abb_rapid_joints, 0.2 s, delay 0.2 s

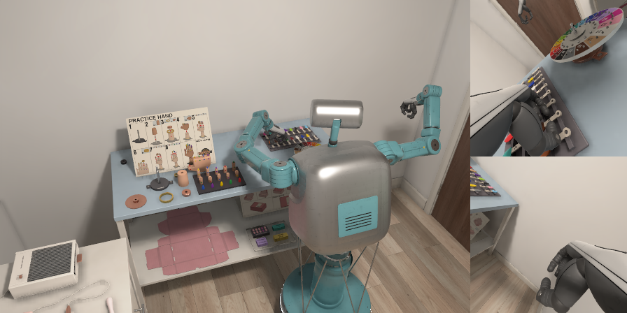R joints 39 75 31 80 73 -101 -18, 456 -632 167, 0 0 -100, 100 0 0, 7, tips 18 31 106, 18 63 108, 6 44 74. L joints 94 17 -67 62 96 -74 -47, 638 38 12, 0 1 -100, -7 100 1, 7, tips 18 -31 106, 18 -63 108, 6 -44 74. Torso joints 132. Base. Camera -1026 766 1221, 78 -22 -58, -29 -96 -2
T_ROB_R: MoveAbsJ [38.8,74.7,30.8,79.7,72.6,-100.7,-17.9], vmax, fine, tool0;
T_ROB_R: g_MoveTo 6.8;
T_ROB_R: Set_thumb [17.5,31.3,106.1];
T_ROB_R: Set_index [18.2,62.6,107.7];
T_ROB_R: Set_middle [5.9,43.6,74.4];
T_ROB_L: MoveAbsJ [94.4,16.8,-67.2,62.2,95.6,-74.0,-46.6], vmax, fine, tool0;
T_ROB_L: g_MoveTo 7.0;
T_ROB_L: Set_thumb [17.5,-31.3,106.1];
T_ROB_L: Set_index [17.7,-63.1,108.1];
T_ROB_L: Set_middle [6.0,-43.5,74.4];
Set_torso [131.8];
Set_base [0.0,0.0,0.0];

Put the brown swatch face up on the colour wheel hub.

T_ROB_R: g_MoveTo 7.2;
T_ROB_R: Set_thumb [17.6,31.8,105.6];
T_ROB_R: Set_index [17.4,63.3,107.2];
T_ROB_R: Set_middle [5.6,43.7,74.0];
T_ROB_L: g_MoveTo 0.0;
T_ROB_L: Set_thumb [17.6,-36.3,106.1];
T_ROB_L: Set_index [18.8,-56.4,108.2];
T_ROB_L: Set_middle [5.7,-43.6,74.0];
Set_base [-0.1,0.1,0.0];
